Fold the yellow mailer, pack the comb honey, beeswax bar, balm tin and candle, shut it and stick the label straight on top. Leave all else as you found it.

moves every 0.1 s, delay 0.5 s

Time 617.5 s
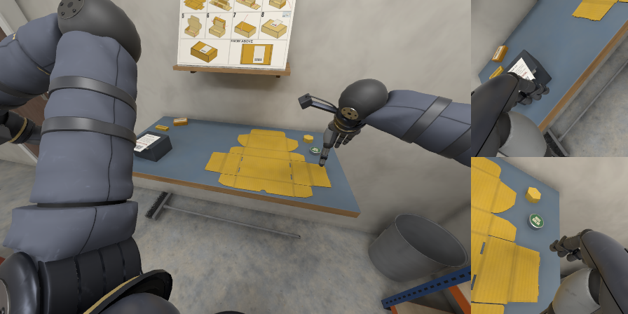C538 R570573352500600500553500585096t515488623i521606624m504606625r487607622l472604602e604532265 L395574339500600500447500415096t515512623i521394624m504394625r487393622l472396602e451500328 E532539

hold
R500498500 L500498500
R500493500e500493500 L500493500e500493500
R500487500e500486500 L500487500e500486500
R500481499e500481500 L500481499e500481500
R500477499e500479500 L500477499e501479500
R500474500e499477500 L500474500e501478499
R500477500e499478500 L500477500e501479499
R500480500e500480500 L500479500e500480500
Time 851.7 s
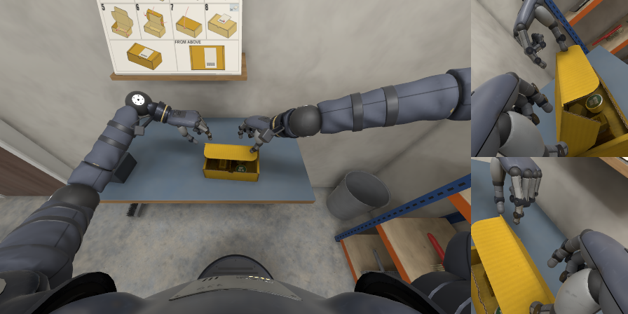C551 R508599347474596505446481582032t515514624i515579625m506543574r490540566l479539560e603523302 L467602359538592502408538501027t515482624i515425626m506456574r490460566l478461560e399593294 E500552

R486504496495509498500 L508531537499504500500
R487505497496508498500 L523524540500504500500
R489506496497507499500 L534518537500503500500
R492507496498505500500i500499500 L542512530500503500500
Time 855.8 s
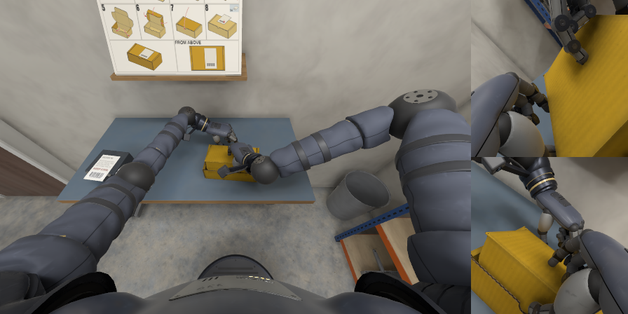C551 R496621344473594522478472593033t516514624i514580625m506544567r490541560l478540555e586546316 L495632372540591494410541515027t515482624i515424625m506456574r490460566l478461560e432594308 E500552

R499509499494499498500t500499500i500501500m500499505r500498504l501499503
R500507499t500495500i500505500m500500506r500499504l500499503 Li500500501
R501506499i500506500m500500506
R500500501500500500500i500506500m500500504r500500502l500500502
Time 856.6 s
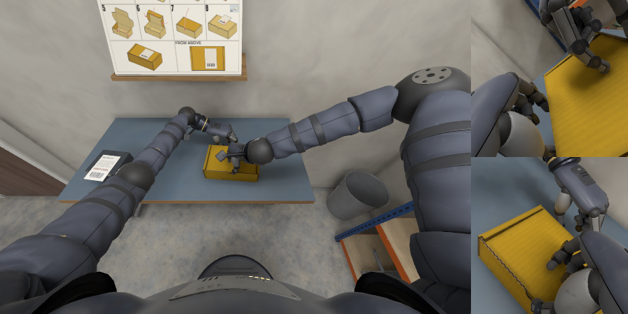C551 R496626342480598495471499596029t515516624i515576625m506544571r490541562l478539556e583538317 L495632373540591494410541515028t515482624i514423625m506456574r490460566l478461560e432594309 E500552

R500499500t500504500i500497500r500499501l500500501 L499499500t500497500i500503500
R500491500t500505500i500495499 L495496505t500489500i500512500
R501481501i500495499 L489491510t500494499i500507499m500500499r500500499l501500499
R505481503501495499500t500504500i500495500 L481486510t501482496i502518496m500500497r500500497l501500498
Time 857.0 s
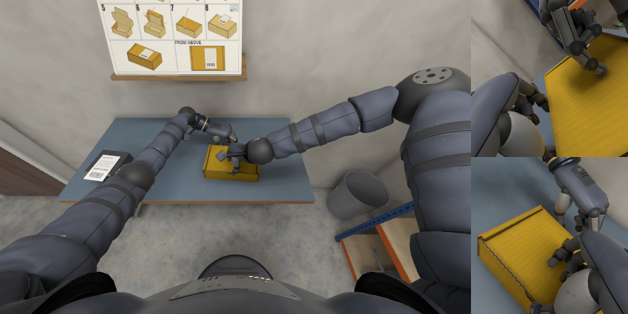C551 R496625342480598495471499596033t515514624i515581625m506543574r490541565l479539559e583538316 L495632372540591494410541515027t515482624i515424625m506456574r490460566l478461560e432594308 E500552

R509489506502489498500t500503500e508481493 L474482507t503472491i504527490l501500497
R513495508503486497500t500506500i500494500e508484493 L468481504501498500500t500501501i499500501m500500501r500500501l500500501
R514498510504484496500t500501500i500498500e511491493 L464483499501496499500t499509503i498491503
R515499511504483496500t500507499i501492499m500500499l500500499e513496493 L459486490502491496500t499509503i498492503m500500499r500499500l500499500
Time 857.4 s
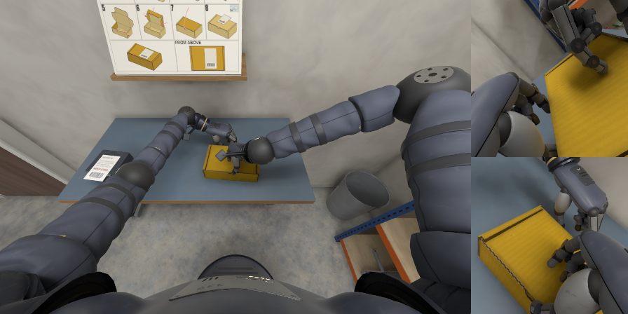C551 R496623342480598494471499596028t515518624i515577625m506543574r490540566l478539559e584535315 L493631374540591493410541515018t515476624i515430626m506456574r490460566l478461560e432591310 E500552

R516500510503483496500t500499500i500501500m500500501l501500500e511497494 L456489481504487494500t500501501m500501500r500500501l500500501
R515499509504483496500e508493494 L454492476505484494500t501490498i501509498m500501498r500500498l500500498
R515499509504483496500m500500501e503489495 L455492474504484493500t500502501i500497501m500500502r500501501l500501501
R516499509503483496500e496483496 L456493473504484493500
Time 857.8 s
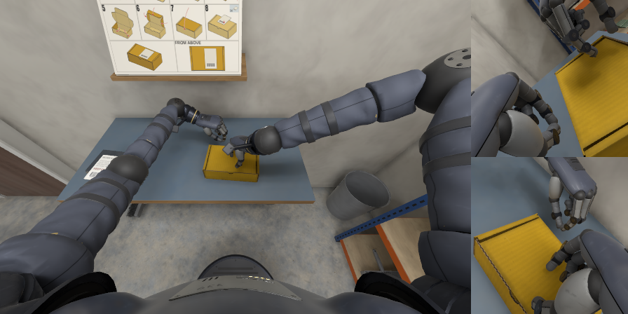C551 R501618346485599496452497588020t515523624i515571625m506543574r490540566l478539560e587529313 L479623376541591496410541512004t516467623i516440624m506456574r490460565l479461559e423589309 E500552

R516499509503483496500e487476497 L458495474504485494500i499493502
R513500507503486497500e484478498 L466497478504488495500
R509499507503490498500e488486499 L475498484503491496500
R506500507503492498500e505505500 L480499487502492496500
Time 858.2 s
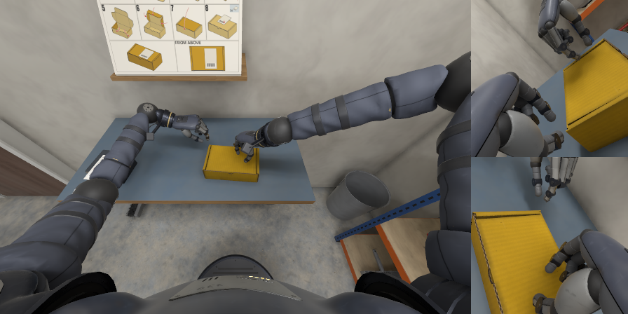C551 R508618350492600498433496574020t515523624i515571625m506543575r490540566l479539559e591525310 L462619369547588510412548497000t516464623i516443623m506457572r490459565l478461558e401600289 E500552

R507500506502492498500e526525498 L481499487502492497500
R512500506502490498500e536538496 L475499482502490496500
R516500508503486497500e534540494 L466499475504487495500
R517499509504483496500e523533495 L461499470505485494500
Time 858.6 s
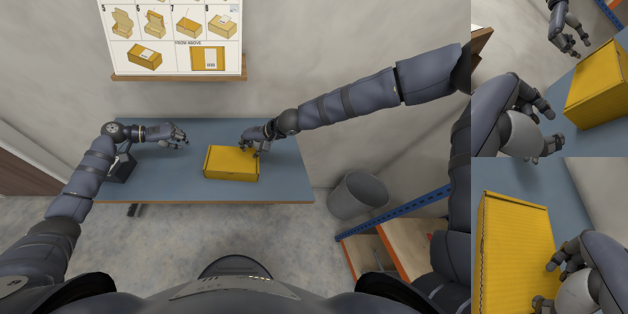C551 R514618353497600501418497557021t515522624i515572625m506543575r490540566l479539559e586517309 L445616359551582526419556483010t515471624i515436626m506456575r490460566l478461560e389604269 E500552

R515499509504483496500 L460500469504484493500
R515499509504483496500 L460502471504484493500
R516500510504483496500 L462503471505484494500
R512500507503488498500 L463504471505484494500
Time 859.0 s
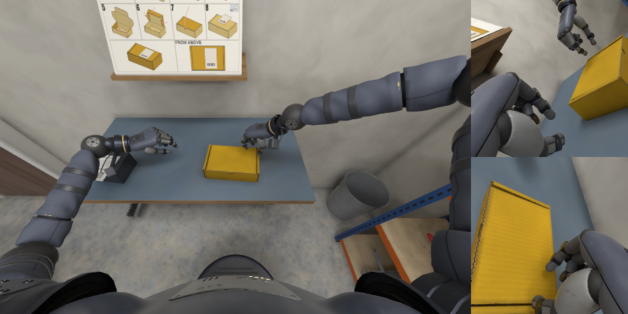C551 R518618356499600504411498545021t515522624i515572625m506543575r490540566l479539559e598531307 L434616352551578536425561473010t515471624i515436626m506456575r490460566l478461560e383605251 E500552

L463505471504484494500
R501500500500499500500 L463506472504484493500
R499500500 L463506473505484493500e528510471
L464508476505484493500e527509476
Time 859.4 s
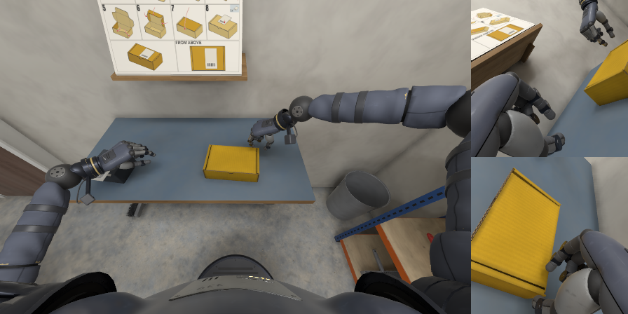C551 R526617362504599511402502517021t515522624i515572625m506543575r490540566l479539559e604541306 L414615338546569556442571461010t515471624i515436626m506456575r490460566l478461560e386608227 E500552

L465509478504484494500
L465510480504484494500
L464510483505484494500
L463511490505484493500
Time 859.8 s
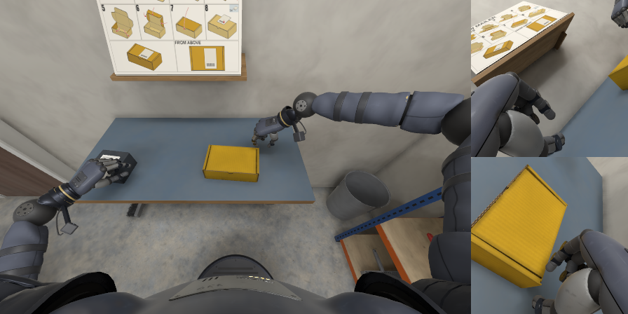C551 R528617362504599512401502513021t515522624i515572625m506543575r490540566l479539559e605542306 L397617326537560571460579454010t515471624i515436626m506456575r490460566l478461560e398612211 E500552

L463512497504484493500e513510509
L474510501503489496500
L490504501
L499500500500499500500
